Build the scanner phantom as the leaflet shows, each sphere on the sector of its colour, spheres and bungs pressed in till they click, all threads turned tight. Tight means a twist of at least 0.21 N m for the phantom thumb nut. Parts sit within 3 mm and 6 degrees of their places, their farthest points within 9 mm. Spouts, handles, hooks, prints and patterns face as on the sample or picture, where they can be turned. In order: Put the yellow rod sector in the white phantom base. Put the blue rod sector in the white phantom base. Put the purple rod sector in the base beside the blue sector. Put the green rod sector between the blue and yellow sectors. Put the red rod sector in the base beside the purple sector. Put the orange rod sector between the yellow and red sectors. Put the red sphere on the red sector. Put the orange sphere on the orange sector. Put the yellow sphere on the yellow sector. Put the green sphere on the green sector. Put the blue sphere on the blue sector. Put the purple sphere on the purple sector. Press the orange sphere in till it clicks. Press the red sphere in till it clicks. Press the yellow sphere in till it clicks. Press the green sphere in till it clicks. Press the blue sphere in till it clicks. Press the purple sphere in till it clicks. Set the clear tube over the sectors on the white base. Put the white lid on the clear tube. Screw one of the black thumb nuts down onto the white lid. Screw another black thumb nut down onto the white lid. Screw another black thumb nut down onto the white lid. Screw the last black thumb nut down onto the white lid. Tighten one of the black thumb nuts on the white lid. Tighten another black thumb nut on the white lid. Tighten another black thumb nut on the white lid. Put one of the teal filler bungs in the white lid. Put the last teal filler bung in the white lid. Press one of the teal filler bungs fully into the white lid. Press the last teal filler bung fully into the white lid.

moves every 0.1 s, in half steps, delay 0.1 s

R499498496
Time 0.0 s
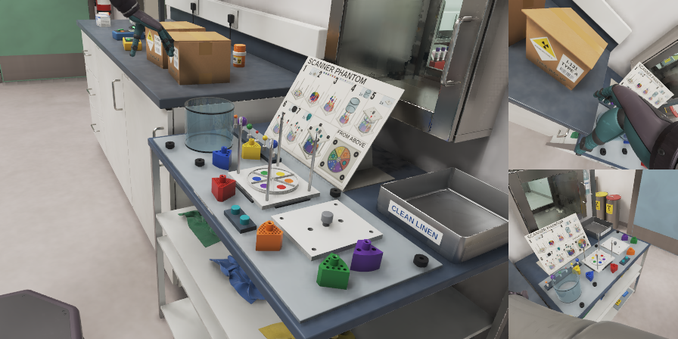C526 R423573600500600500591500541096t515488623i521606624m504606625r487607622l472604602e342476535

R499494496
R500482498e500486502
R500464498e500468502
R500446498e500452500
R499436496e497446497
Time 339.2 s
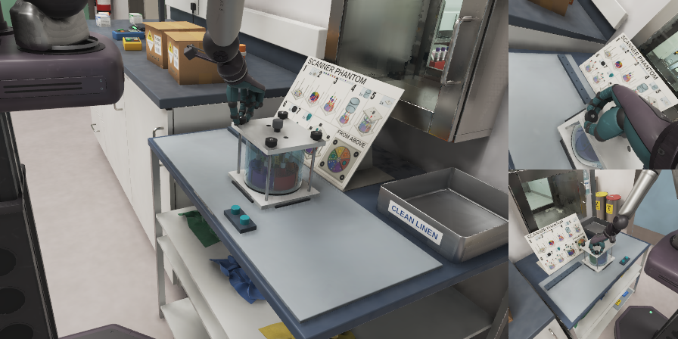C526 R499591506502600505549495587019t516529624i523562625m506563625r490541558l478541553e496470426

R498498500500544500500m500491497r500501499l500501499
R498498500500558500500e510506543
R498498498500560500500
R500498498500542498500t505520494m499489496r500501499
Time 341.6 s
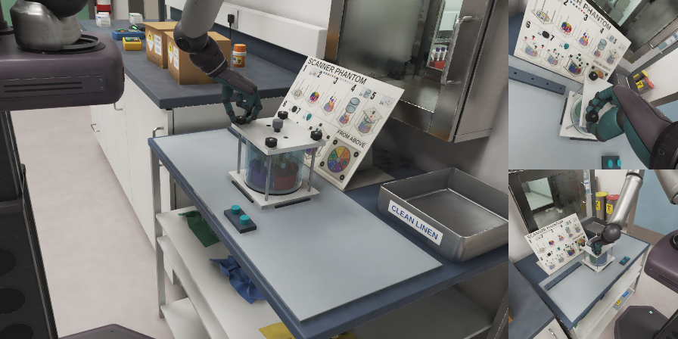C526 R499591506505600502599495516017t511530623i525559624m507565625r490543556l478542551e500475448

hold
Rt516526489i496490496m499481491
Rt513520493i497493497m499486494
Rt505507498i499497499m499495498
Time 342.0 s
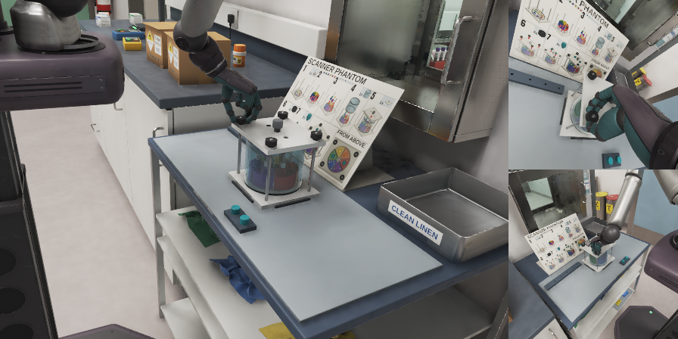C526 R499591506505600502599495514017t512530623i525559624m507566625r490543556l478542551e500475448

Rt500499500i501501500m500501500
Rt500497500i500503500m500503500
Rt500495500i500505500m500504500
Rt502492500i500511500m500507499r500500503l501498502
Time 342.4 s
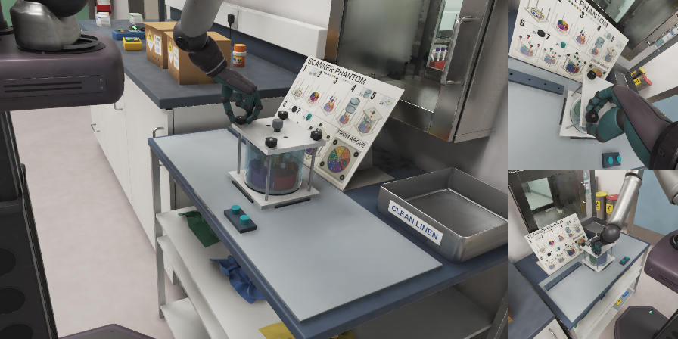C526 R499591506505600502599495514025t511527623i526563624m506569626r490543556l478542551e500475448

Rt503494501i499511501m500504500r500499504l500499502
Ri498507501m500501500r500498507l500498505
Ri498502500r500499504l500500504
Rt501500500i499499500r499501503l500500502
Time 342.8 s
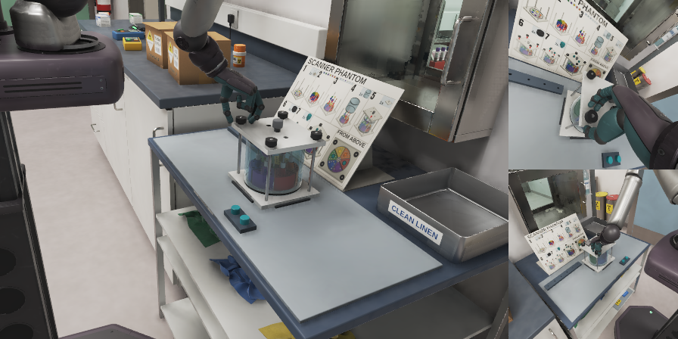C526 R499591506505600502599495513037t514521624i524573625m506573625r490541563l478540556e500475448

Rr500500502l500500502
Rr500499503
hold
Rl501500501
R499496496t501504500i500497500m500496500l501499502
R499484488t501507499m500497499l501499501
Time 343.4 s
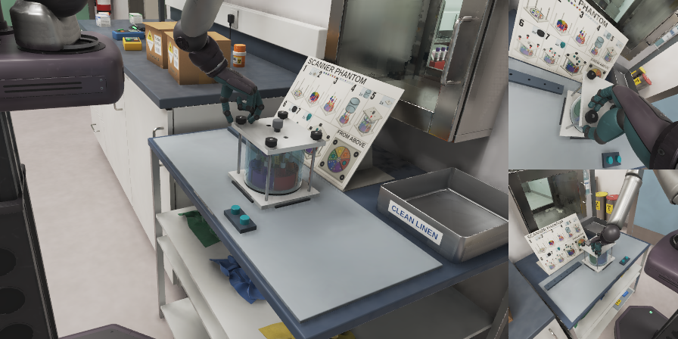C526 R499591506505600502599495514036t515521624i524572625m506572625r490540566l478540558e499475448

R498472474500502500500t500503500m500497500l500500501
R497472439500506500500t501508498i499496499m500496499r500500499l500500499e485468450
R498482406500510500500t500498500i500499500m500501500r500500501l500500501e484470430
R498490380500512500500t501508498i500495499m500496499r500500499l500500499e483472414
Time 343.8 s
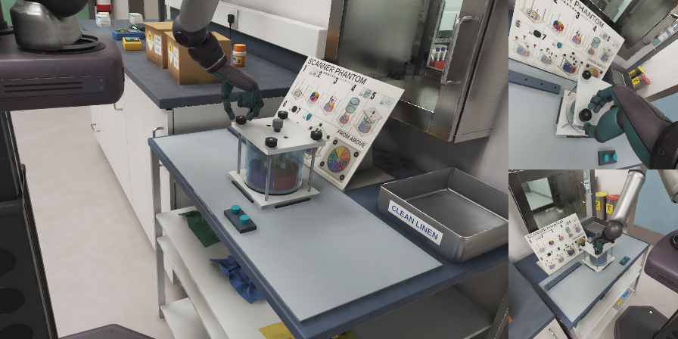C526 R499587500505600502599495512024t516529623i523568625m506567625r490540566l479539559e497470441

R497492369500512500500t499496502i501501501m500501501r500500501l500500501e476472409
R497498366500514500500m500501501e475476405
R495508368500514500500e475490407
R495532378500516500500t500498500i500501500e493522413
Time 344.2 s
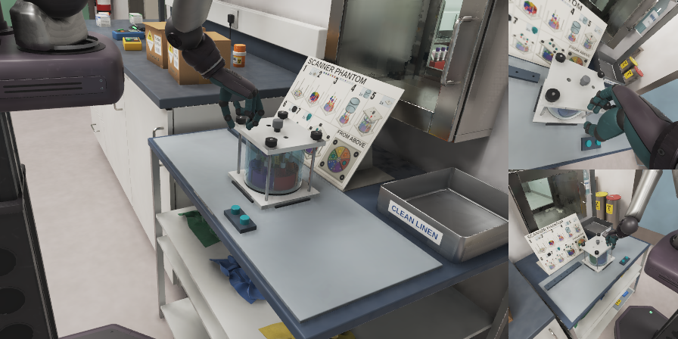C526 R499586477505600501600495503028t515525625i524568626m506568625r490540567l478539560e493466424

R496558392500516500500r500500499e512558426
R497590421500516500500e538602449
R498610447500516500500e549632473
R496618474498514500500e552642496
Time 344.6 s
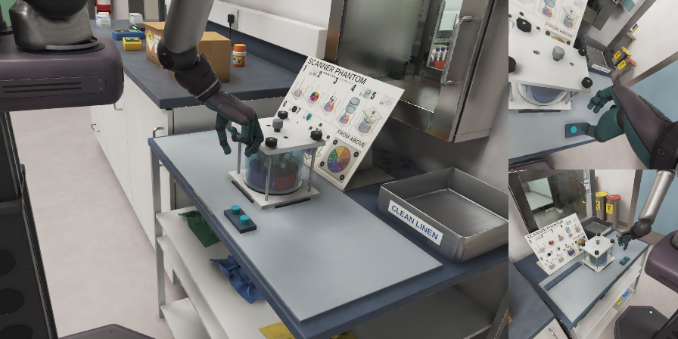C526 R499598459505600501600495494029t515524625i524569626m506569625r490540566l478539560e498481413

R497610488498512498500e543634511
R497588497500508498500e529604512
R498562498500506500500e516570509
R498534500
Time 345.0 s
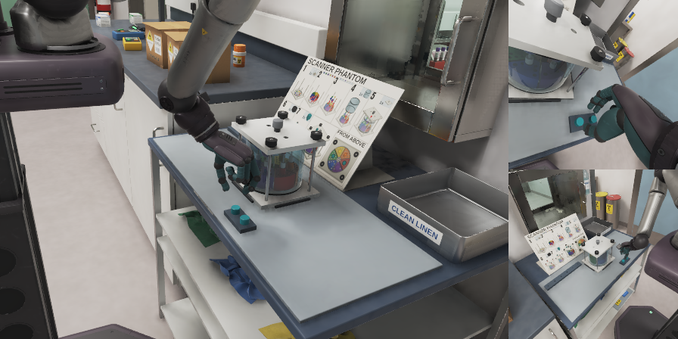C526 R499616457506600500599495487029t515524625i524569626m506569625r490540566l478539560e504500414

R498514500
hold
hold
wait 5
R498516498
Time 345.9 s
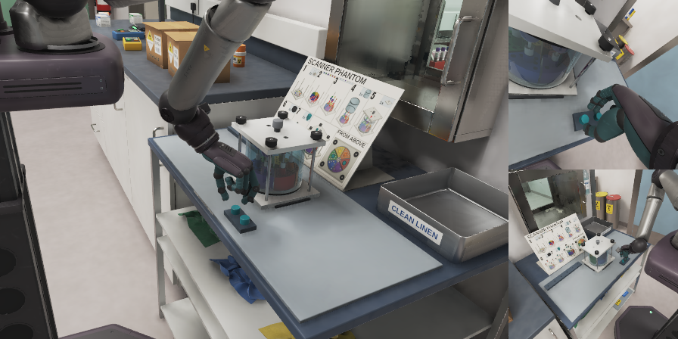C526 R499619457505600500599495486029t515524625i524569626m506569625r490540566l478539560e505502414

R500530498
R500540498
R498536498
R498524498
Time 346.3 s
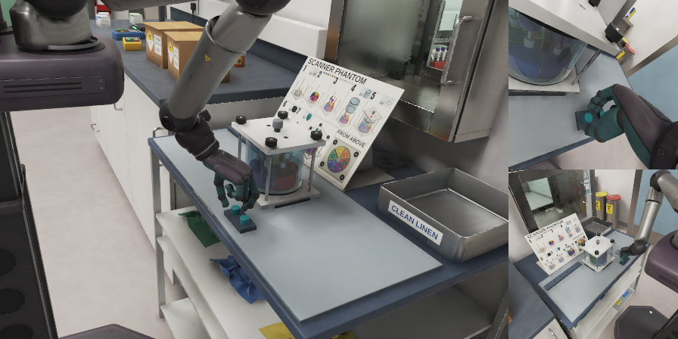C526 R499625456505600500599495486029t515524625i524569626m506569625r490540566l478539560e505508415

hold
hold
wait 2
Rt500505500i500494500m500495500
R498502500500500498500
